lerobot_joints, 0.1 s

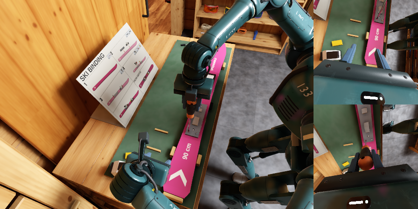R joints 134 -13 -121 71 -33 75 150, 413 115 215, 0 0 -100, -100 -6 0, 33. L joints 80 68 -68 86 -58 91 -71, 462 316 168, -2 -62 -79, -100 4 0, 56. Torso joints 359. Base. Camera 338 536 745, 28 -57 -77, -93 -36 -7
{"right_j1.pos": 134.1, "right_j2.pos": -13.2, "right_j3.pos": -121.2, "right_j4.pos": 70.8, "right_j5.pos": -33.3, "right_j6.pos": 75.4, "right_j7.pos": 149.7, "right_grip.pos": 30, "left_j1.pos": 79.7, "left_j2.pos": 68.3, "left_j3.pos": -67.5, "left_j4.pos": 86.4, "left_j5.pos": -58.1, "left_j6.pos": 91.1, "left_j7.pos": -70.7, "left_grip.pos": 51, "t1.pos": 359.0, "forward.pos": 0.0, "left.pos": 0.0, "turn_left.pos": 0.0}

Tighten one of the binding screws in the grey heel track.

{"right_j1.pos": 134.7, "right_j2.pos": -13.7, "right_j3.pos": -121.6, "right_j4.pos": 69.9, "right_j5.pos": -32.1, "right_j6.pos": 76.4, "right_j7.pos": 153.1, "right_grip.pos": 0, "left_j1.pos": 79.7, "left_j2.pos": 68.3, "left_j3.pos": -67.5, "left_j4.pos": 86.5, "left_j5.pos": -58.1, "left_j6.pos": 91.1, "left_j7.pos": -70.7, "left_grip.pos": 51, "t1.pos": 358.9, "forward.pos": -0.1, "left.pos": -0.2, "turn_left.pos": 0.0}
